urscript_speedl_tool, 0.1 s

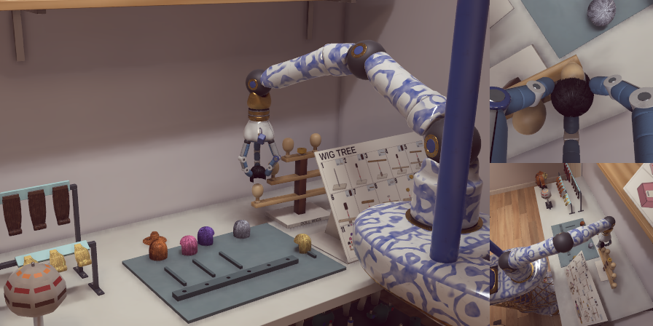R 45 572 1736, 1 100 -1, -90 1 44, 41, tips 0 -28 146, 25 15 147, -24 14 147. Base. Camera 747, 0 30 95, 100 -1 0

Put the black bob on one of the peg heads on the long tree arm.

speedl(in_tool([0.000, -0.002, 0.060, -0.06, -0.06, -0.05]), a=5)
rq_move(208)
set_thumb([0.000, 0.000, 0.000])
set_index([0.000, 0.000, 0.000])
set_middle([0.000, 0.000, 0.000])
set_base([0.000, 0.000, 0.00])
